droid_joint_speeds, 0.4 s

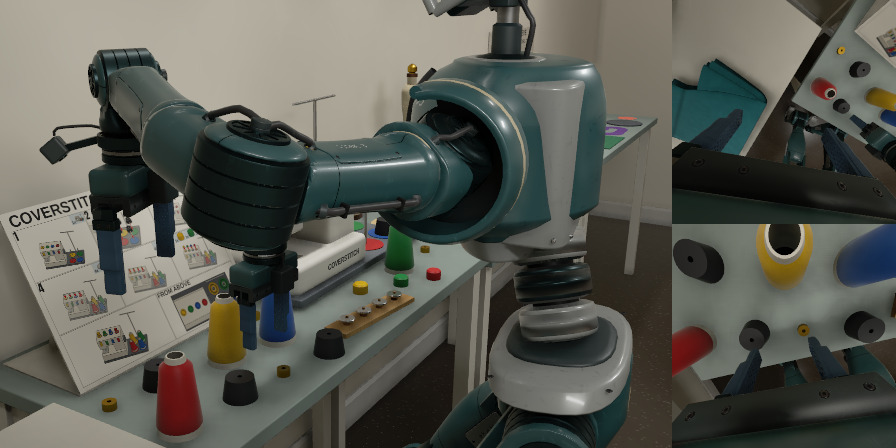R joints 63 3 -84 95 -117 96 -82, 358 71 88, 1 0 -100, -18 -98 0, 66. L joints 129 79 -114 119 -76 99 -131, 357 356 297, 0 -1 -100, 17 -99 1, 110. Torso joints 377. Base. Camera -174 1027 599, 38 -88 -30, -92 -40 0

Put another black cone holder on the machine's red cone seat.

[0.00, 0.00, 0.00, 0.00, 0.00, 0.00, 0.00, 0.40, 0.00, -0.01, 0.00, 0.00, 0.00, 0.00, 0.00, 0.00, 0.000, 0.034, 0.101, 0.069]
